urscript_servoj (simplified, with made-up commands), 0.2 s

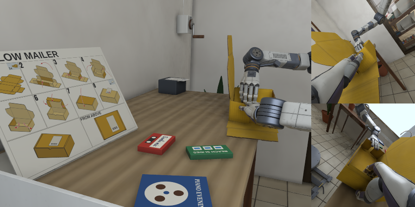R joints 57 34 -57 77 99 -76 -64, 572 -121 805, -1 9 -100, -7 99 9, 40, tips 15 20 124, 21 75 125, 4 76 125, -13 81 122, -27 74 109. L joints 32 52 -46 91 124 -47 -78, 526 162 777, 15 -50 -85, -23 82 -53, 30, tips 55 -104 74, 25 -144 96, 4 -153 102, -17 -146 96, -40 -120 89. Torso joints 612. Base. Camera 484 1091 1079, 40 -89 -24, -91 -41 0
right: servoj([1.0022, 0.5946, -0.9890, 1.3386, 1.7200, -1.3235, -1.1115])
right: rq_move(148)
right: set_thumb([0.015, 0.020, 0.124])
right: set_index([0.021, 0.075, 0.125])
right: set_middle([0.004, 0.076, 0.125])
right: set_ring([-0.013, 0.081, 0.122])
right: set_little([-0.027, 0.074, 0.109])
left: servoj([0.5619, 0.9002, -0.8103, 1.5885, 2.1683, -0.8240, -1.3599])
left: rq_move(176)
left: set_thumb([0.055, -0.104, 0.074])
left: set_index([0.025, -0.144, 0.096])
left: set_middle([0.004, -0.153, 0.102])
left: set_ring([-0.017, -0.146, 0.096])
left: set_little([-0.040, -0.120, 0.089])
set_torso([0.612])
set_base([0.000, 0.000, 0.0000])

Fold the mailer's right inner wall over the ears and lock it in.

right: servoj([1.0042, 0.5916, -0.9890, 1.3317, 1.7205, -1.3256, -1.1146])
right: rq_move(166)
right: set_thumb([0.015, 0.023, 0.123])
right: set_index([0.021, 0.070, 0.125])
right: set_middle([0.004, 0.072, 0.125])
right: set_little([-0.027, 0.071, 0.109])
left: servoj([0.5695, 0.8958, -0.8301, 1.5804, 2.1420, -0.8226, -1.3478])
left: rq_move(181)
left: set_index([0.028, -0.139, 0.102])
left: set_ring([-0.020, -0.143, 0.099])
left: set_little([-0.040, -0.123, 0.085])
